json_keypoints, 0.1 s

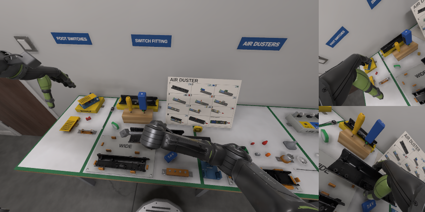R 410 53 119, 4 -2 -100, 100 -1 4, 65, tips 15 8 124, 23 88 125, 6 87 125, -10 42 56, -22 42 51. L 422 394 355, 0 0 -100, -100 0 0, 96, tips 15 12 123, 21 -106 124, 4 -106 125, -13 -107 122, -28 -104 102. Base. Camera 104 9 636, 71 5 -70, 7 -100 0
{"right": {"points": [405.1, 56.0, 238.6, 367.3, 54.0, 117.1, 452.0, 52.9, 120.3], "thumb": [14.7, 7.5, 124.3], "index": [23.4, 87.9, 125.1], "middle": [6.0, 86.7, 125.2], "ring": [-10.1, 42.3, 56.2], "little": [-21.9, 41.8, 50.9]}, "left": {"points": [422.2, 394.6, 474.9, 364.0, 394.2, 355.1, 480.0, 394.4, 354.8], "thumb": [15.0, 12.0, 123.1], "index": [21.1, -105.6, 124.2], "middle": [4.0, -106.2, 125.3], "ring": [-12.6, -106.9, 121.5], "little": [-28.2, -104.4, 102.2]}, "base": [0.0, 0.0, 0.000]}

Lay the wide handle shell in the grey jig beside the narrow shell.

{"right": {"points": [405.0, 55.7, 238.8, 374.6, 53.6, 117.6, 444.6, 52.7, 120.3], "thumb": [16.1, 23.1, 123.3], "index": [22.8, 81.2, 125.3], "middle": [5.9, 79.6, 124.3], "ring": [-10.6, 41.8, 56.8], "little": [-21.3, 41.4, 51.1]}, "left": {"points": [422.3, 394.7, 474.9, 364.1, 394.4, 355.0, 480.1, 394.6, 354.8]}, "base": [-1.0, 49.2, 0.001]}
